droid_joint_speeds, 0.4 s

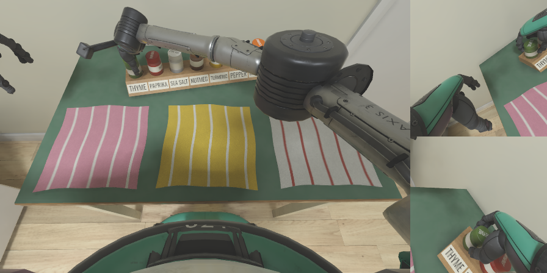R joints 83 -15 -91 46 -133 46 -134, 598 229 70, 12 6 -99, 86 50 14, 37, tips 16 18 124, 24 71 126, 6 70 126, -10 43 56, -22 42 51. L joints 65 98 -64 111 76 -49 26, 470 456 158, 1 0 -100, -100 -8 -1, 84, tips 15 3 124, 23 -96 126, 7 -96 125, -10 -40 66, -21 -39 60. Torso joints 250. Base. Head 0 55. Camera 121 0 483, 47 0 -88, 0 -100 0

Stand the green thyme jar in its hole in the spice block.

[0.00, 0.00, 0.00, 0.00, 0.00, 0.00, 0.00, 0.53, -0.001, -0.032, 0.003, 0.001, 0.021, 0.003, -0.001, 0.024, 0.003, 0.000, 0.000, 0.000, 0.000, 0.000, 0.000, 0.00, 0.00, 0.00, 0.00, 0.00, 0.00, 0.00, 0.13, 0.000, 0.000, 0.000, 0.000, 0.000, 0.000, 0.000, 0.000, 0.000, 0.000, 0.000, 0.000, 0.000, 0.000, 0.000, 0.000, 0.000, 0.000, 0.000, 0.00, 0.00]
